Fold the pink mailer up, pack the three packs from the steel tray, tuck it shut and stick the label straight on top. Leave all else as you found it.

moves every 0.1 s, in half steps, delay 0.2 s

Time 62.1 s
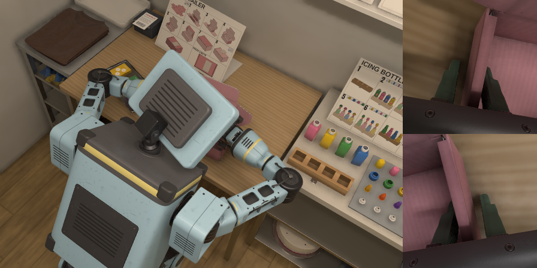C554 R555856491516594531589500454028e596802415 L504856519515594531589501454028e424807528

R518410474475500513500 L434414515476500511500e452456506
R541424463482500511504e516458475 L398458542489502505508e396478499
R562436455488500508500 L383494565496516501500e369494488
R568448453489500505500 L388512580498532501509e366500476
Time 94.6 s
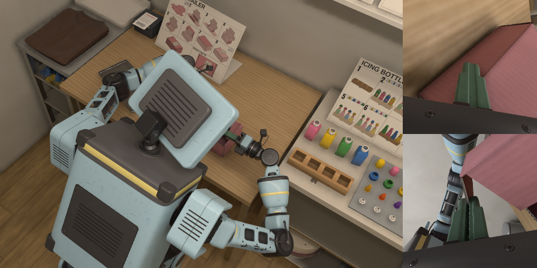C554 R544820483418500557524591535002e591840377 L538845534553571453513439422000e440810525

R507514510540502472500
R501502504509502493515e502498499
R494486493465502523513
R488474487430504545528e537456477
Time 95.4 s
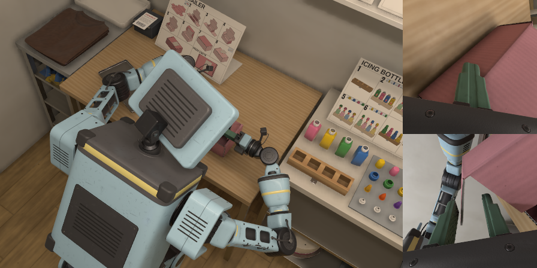C554 R544819483420508559525595521036e593838377 L538846534553571453513438422000e440810525

R548484463473508443503
R526474482503500430500
R501468502521490427500
R488462510527488426500
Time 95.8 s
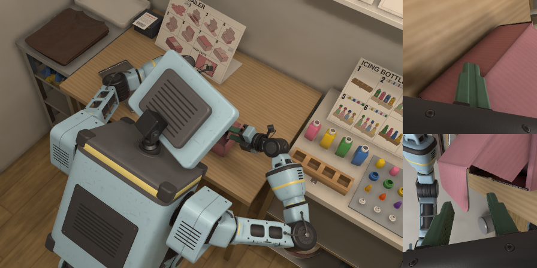C554 R551815478432545558549586490045e604816374 L538846534553571453513438422000e440810525

R485464513527486426505
R480468516525484426500e503452555
R470476525521478429500e497452570
R459484537512470432500
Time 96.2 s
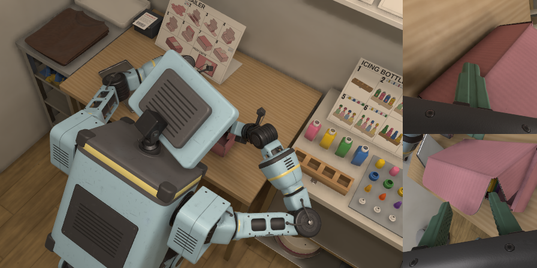C554 R548807480457564564588547511050e606805382 L538846534553571453513438422000e440810525

R449494546503462432505
R443500550502460433500
R442500550502460433500
R440500553501462431500
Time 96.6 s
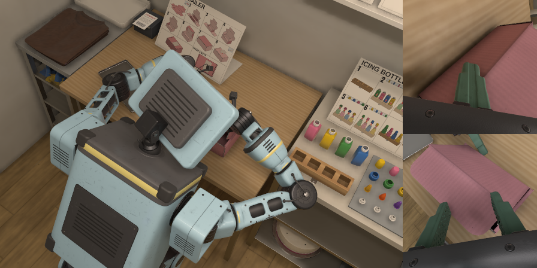C554 R539805488478575562593497537055e603795401 L538846534553571453513438422000e440810525

R440500553503462430505
R440500551503460432500e430436583
R453500540501468446500
R477500521501484473500
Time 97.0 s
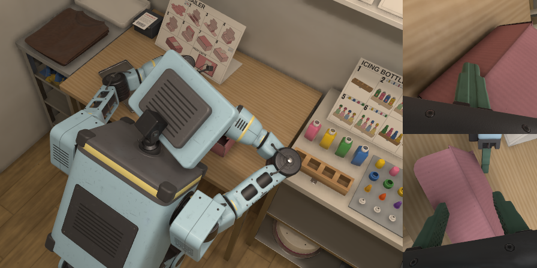C554 R526805499501580560565453560060e590783424 L538846534553571453513438422000e440810525

hold
hold
R499500498500500500500
hold
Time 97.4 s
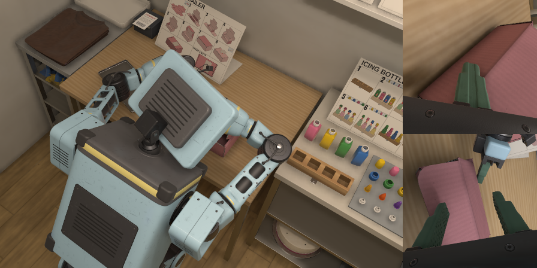C554 R521805503509578561548443567060e582776432 L538846534553571453513438422000e440810525

hold
R498524494501498502505
R494548487501494502503
R492562486
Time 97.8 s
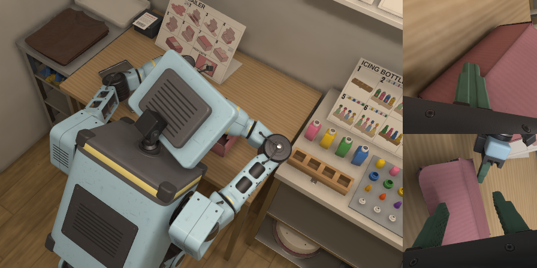C554 R521805503509578562547442567060e582776432 L538846534553571453513438422000e440810525

R493564490
R498566499
R507562509499500498497
R513548517
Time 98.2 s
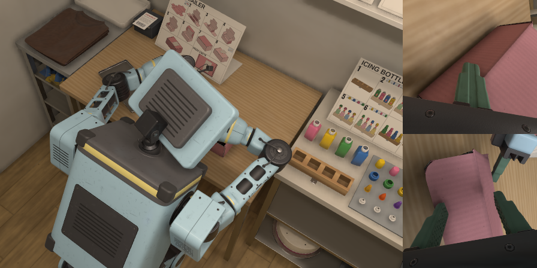C554 R519819500507578562546443568063e584784431 L538846534553571453513438422000e440810525

R517534522500500500491
R517522522e503508497
R516518520
hold
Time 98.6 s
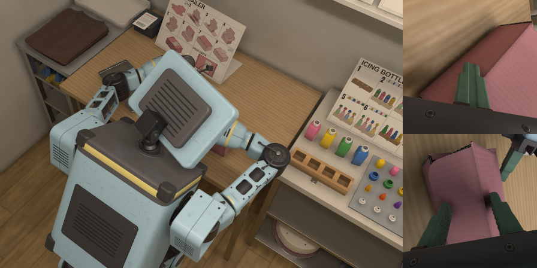C554 R522828504507579562546443568052e585790431 L538846534553571453513439422000e440810525

hold
R503500503
hold
hold
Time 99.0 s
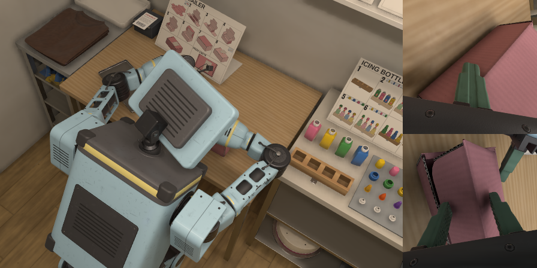C554 R523829506507579562546443568052e585791431 L538846534553571453513439422000e440810525

R508506506500500500494
R511512509500498500492
R507516504
R502516499501500498495
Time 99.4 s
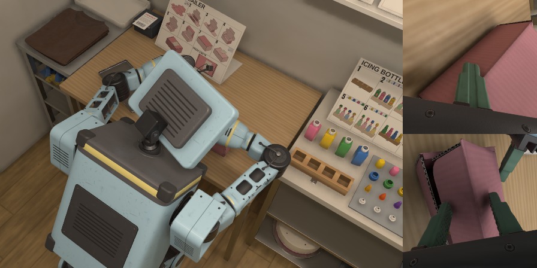C554 R524830506506579561546443568045e585791431 L538846534553571453513439422000e440810525

R496518495
R493518490500500500506
R489516484
R486514481498500501518
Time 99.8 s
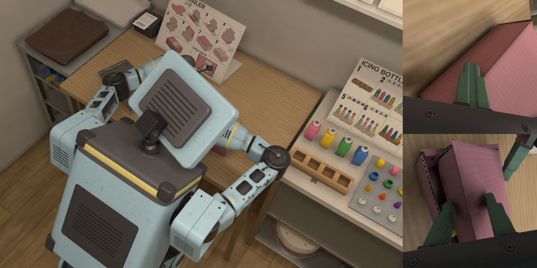C554 R524833506507578562545442568042e586793430 L538845534553571453513439422000e440810525

R486518481
R487526483500500500506
R487536485
R490542486 L496496507504500499514
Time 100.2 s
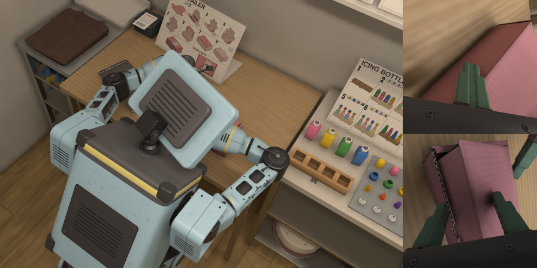C554 R521837502507578562545442568066e585795430 L538846534553571453513438422000e440810525

R493540491 L474470539524506497508
R494538495e498516501 L447444569545512497506e456446519
R497522497 L428436562544506502500e433440521
R499502496 L419442529532494510500
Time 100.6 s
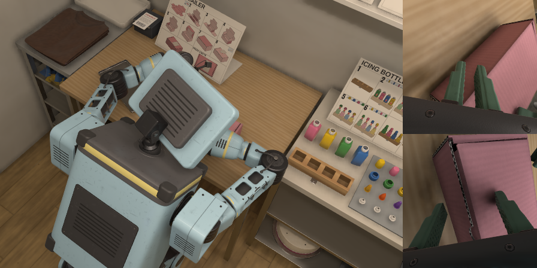C554 R520845500507578562545442568066e585800430 L534841539553575460510448415008e438808526

R504460486499502502500 L409450487512476519500
R511424474497510505490 L399456454495462526500
R530428460490528515500 L394460437487456529500
R549452453483546528489e528478467 L395460430486454531503e418460490
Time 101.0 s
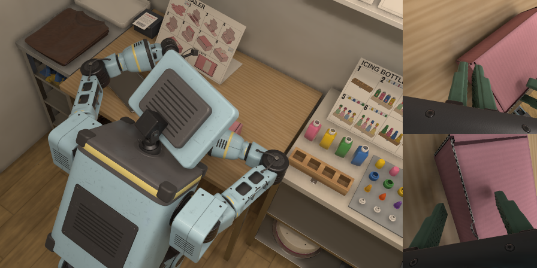C554 R520841497507579561547443568065e586799430 L515829542547586480523466409008e420797529

R560468449482554532500e532488458 L395462430486452531503e426458488
R562472449480556533490e531494456 L395460430486452531489
R560474447481558535500e532496451 L395460430486454531500
R560472447481558535491 L403462436485458529500
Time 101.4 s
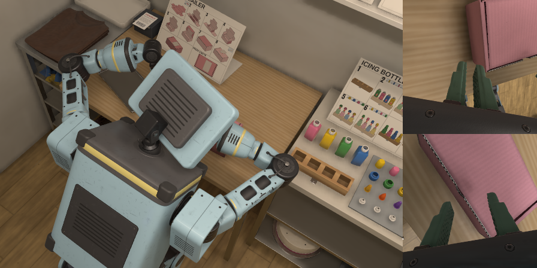C554 R531831487509587549576462552040e591794423 L493821527534593486560467427011e402789527

R562474447480556533500 L438478459491472519500
R562474447480556533491 L479492485
R562474449480556533500
R562472449480556533491
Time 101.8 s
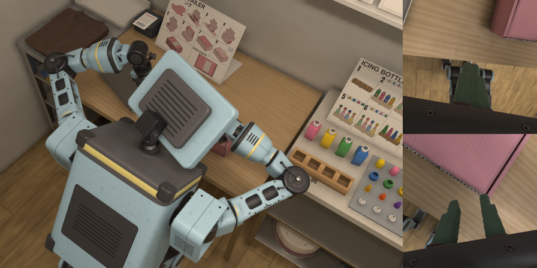C554 R543824476504594533598490518021e598793412 L476814517522597487581474447000e391784524

R560472447480556533500
R559472446480556533491e521494427 L500500500498500501500
R562474447480556533500e518494424 L500500500
R557474452484550530500e513492428
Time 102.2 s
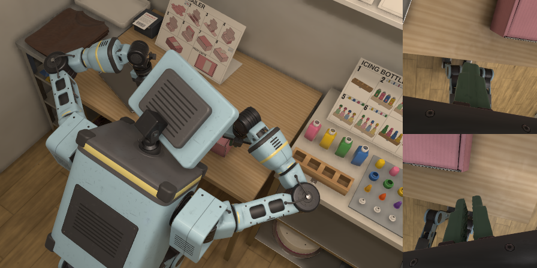C554 R557818465491598520596514476003e604793397 L476814517522597486581474447000e391784524

R535484469489532520500e505496459
Re502498485
hold
hold
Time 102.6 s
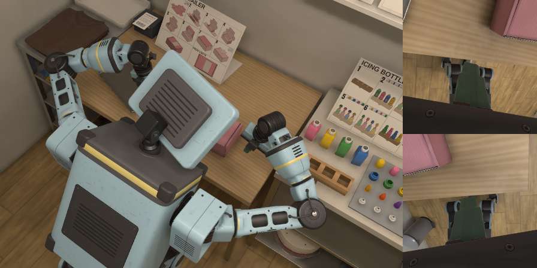C554 R566814456478596514580526446000e607792384 L476814516522597486581474447000e391784524

hold
B508504500
B522510500
B536517500
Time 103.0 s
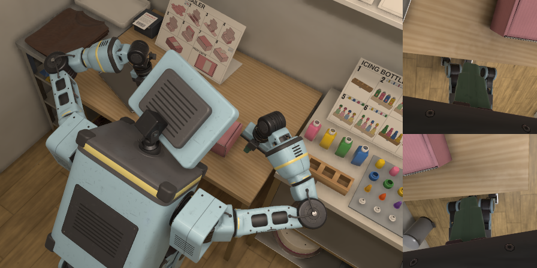C554 R566814457478597514580526447000e607791383 L476814517522597486581474447000e391784524

L503506510 B544521500
B546522500
B542519500
B531514499
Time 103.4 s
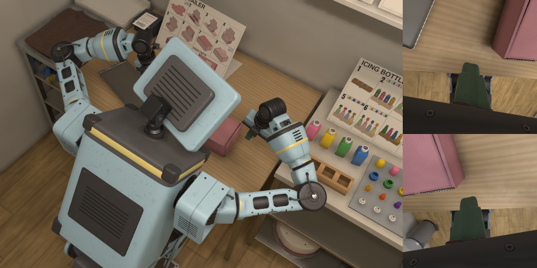C554 R569814474478597514581526447000e609791398 L479814534522597486581474447000e393784538

B517508499
hold
hold
hold
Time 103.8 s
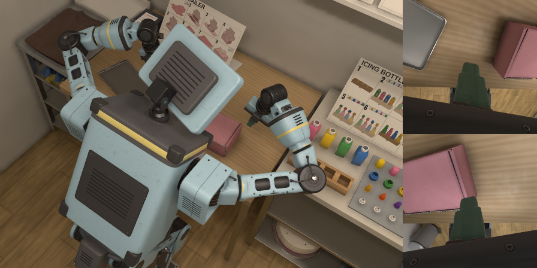C554 R572814487478597514580526446000e612791413 L482815547521597485581474447000e396784554

hold
hold
hold
hold
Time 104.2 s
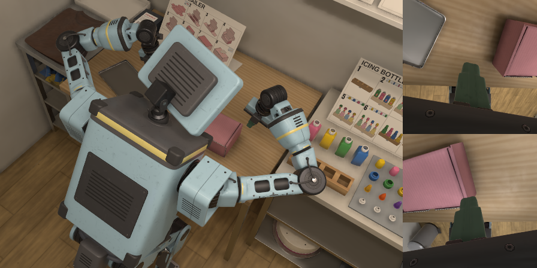C554 R572814486478597514580526447000e612791413 L482814546522597486581474447000e396784553

L479512556524520504514
L458526614546542508509
L447530636555550511500
L449530633557550511505e462508484
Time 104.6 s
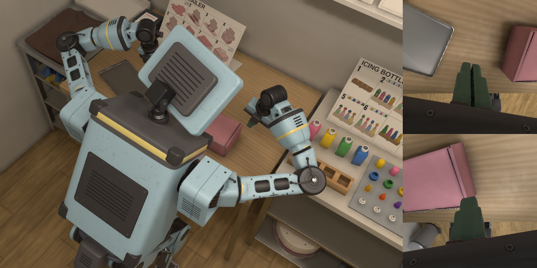C554 R572814486478597514580526447000e612791413 L479816554519598495575482436008e395784553

L449528633557550511500e454510478
L449528635557550511509e447516474
L447528636559550510500
L447528636559550510504
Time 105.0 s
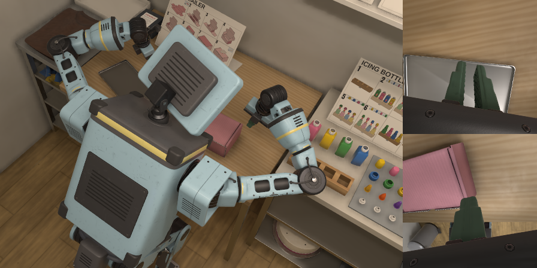C554 R572814486478597514580526447000e612791413 L467822583515595529546519413017e387787550

L448528638559550510500
L450528637559550510505
L449528635557550509500
L450528629555548509504
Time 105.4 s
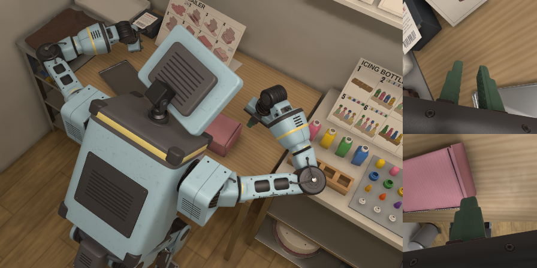C554 R571814486478597514580526447000e612791413 L456829612525577558511558419026e376791543

L460520599546536508500
L474512568532526503500
L481508551524520504500e506498505
L483510549522520504500e511496509
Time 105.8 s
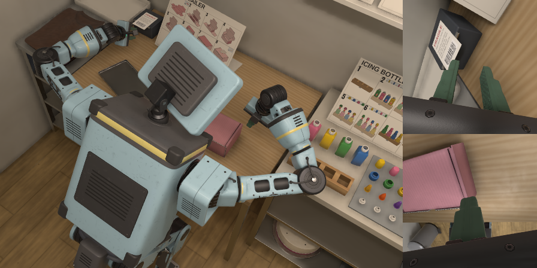C554 R571814486478597514580526447000e612791413 L446834636540557572484582444030e372795540

L483508549521520502500
L484506538517512501500
L491502519
hold
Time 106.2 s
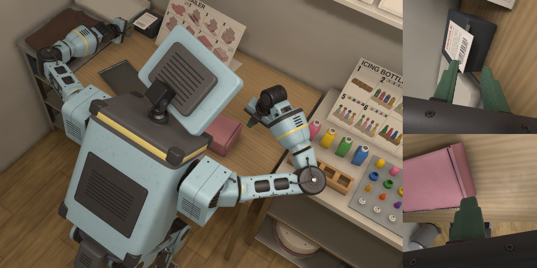C554 R572814486478597514580526447000e612792413 L442836646550547573475588460030e375795542

hold
L503502503502500499503
L516512518509500493500
L529522537518500489493
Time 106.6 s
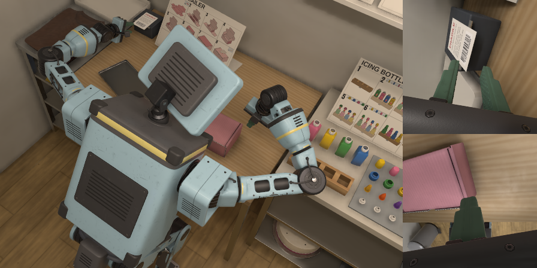C554 R572814486478597514580526447000e612792413 L442836647550545574475589463030e375795542

L533526543518500489500
L531520541516500489497
L526508538512500492500e553488533
L522500533507500496500
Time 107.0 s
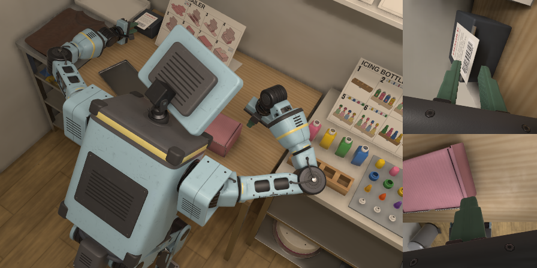C554 R572814486478597514580526447000e612792413 L448841655553533578481594473022e382799547

L510492522505500496500
L502504506
hold
L500500500500500500478
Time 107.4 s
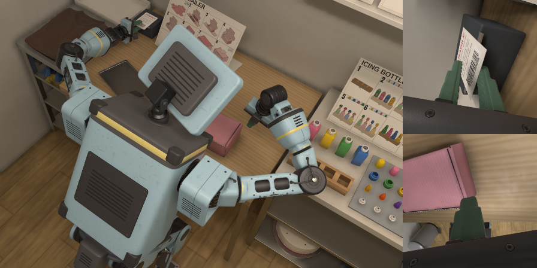C554 R572814486478597514580526447000e612791413 L452841660555527579485596478022e391797552

hold
hold
hold
hold
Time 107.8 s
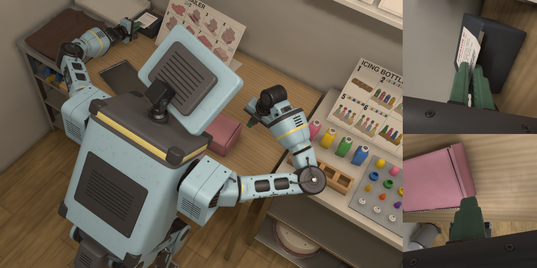C554 R572814486478597514580526447000e612791413 L452841660555527579485596478000e392797552

hold
L492494488
L483486476
L479484471498500501500e452516472
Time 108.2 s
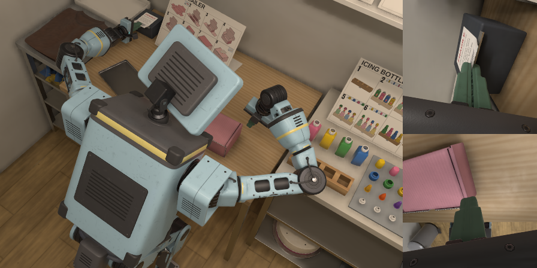C554 R572814486478597514580526447000e612791413 L452841660555527579485596478000e392797552

L494486473498502501500
L498488480498502501500
L492484488498498501500
L488488487499498502500
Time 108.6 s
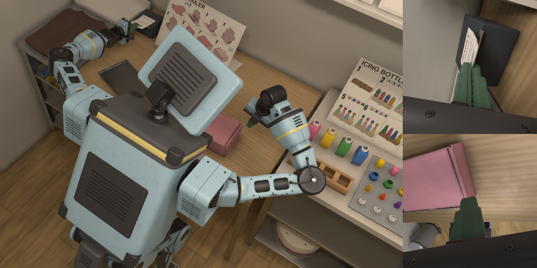C554 R571814486478597514580526447000e612792413 L449838654555528579484596477000e383800547

Re498500501 L490490486499498502500e480530481
L494490485e483524484
L492490486498500501500
L494484487498500501500
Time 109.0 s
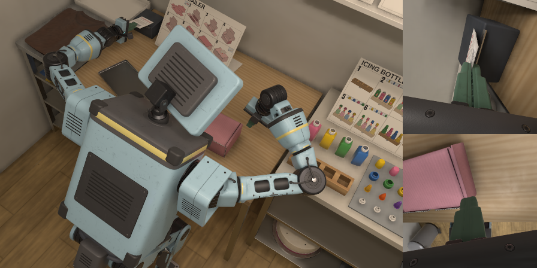C554 R571814486478597514580526447000e612792413 L447836652554530579483595475000e379803544

L496490485497500503500
L494488487
L492488488498500501500
L496490485496500501500
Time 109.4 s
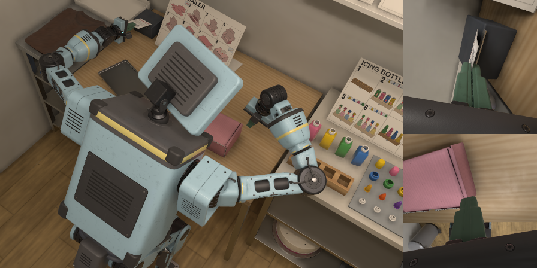C554 R572814486478597514580526447000e612791413 L445833649553532578481595474000e376803542

L505490474
L526490453496500501500
L541488438497500503500
L550486429497500503500
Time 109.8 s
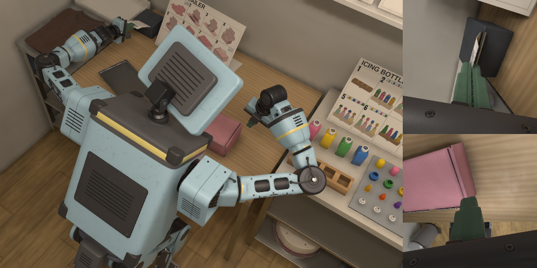C554 R571814486478597514580526447000e612791413 L445830644553534578481594472000e373801539

L571490413496500501500
L588490400496500501500
L596490393497498503500e518514513
L596490393497498503500e531522522
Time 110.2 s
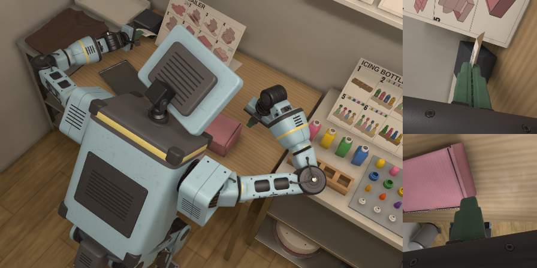C554 R571814486478597514580526447000e612791413 L459828627552537577479593469000e370801537

L594490394497500503500e541530528
L594492394495500504500e560538535
L594492394e576542539
L594492394497498503500e595546541
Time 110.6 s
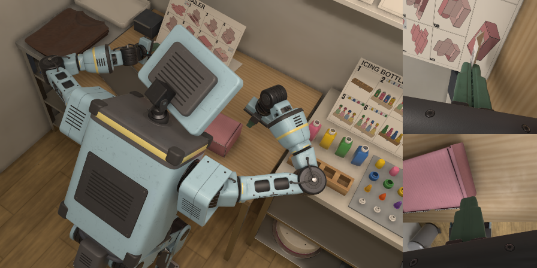C554 R571814486478597514580526447000e612791413 L479825604550540577478592467000e376806541

L594492394495498504500e614546540
L594490394495500504500e630544533
L594490394497500503500e643536526
L594490394497498503500e654528516
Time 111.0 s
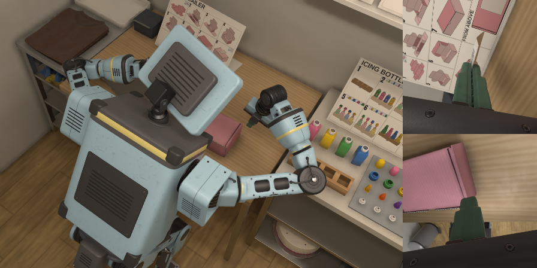C554 R571814486478597514580526447000e612791413 L500823581549543576477590464000e396815550

L594490394497498503500e661520502
L594490394497498503500e660512485
L594490392497498503500e658504471
L592490394497500503500e650496459
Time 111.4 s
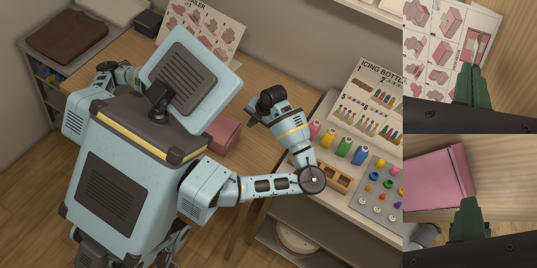C554 R572814486478597514580526447000e612791413 L521821558548546575476589461000e428822554

L588492400497500503500e633466462
L578492411497500503500e609416475
L545494447e560426491
L514498483498500501500e516470499
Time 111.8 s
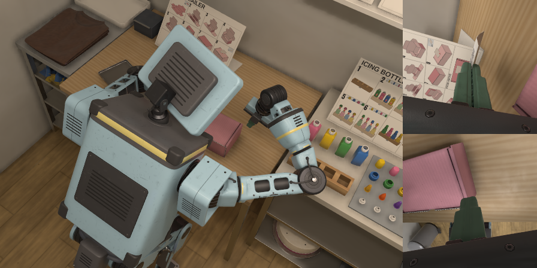C554 R572814486478597514580526447000e612791413 L541819535546549574474587458000e460819546

Le499496502
hold
B499499500
B491496500
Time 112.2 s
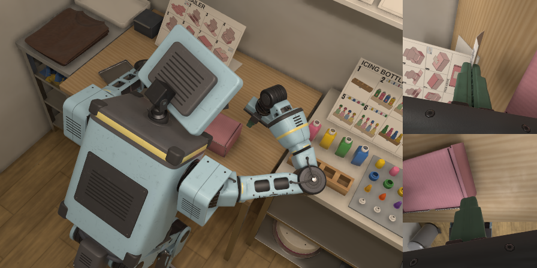C554 R571814486478597514580526447000e612791413 L544819531545550574474587458000e468809545

B478490501
B465483501
B456479501
B454478501
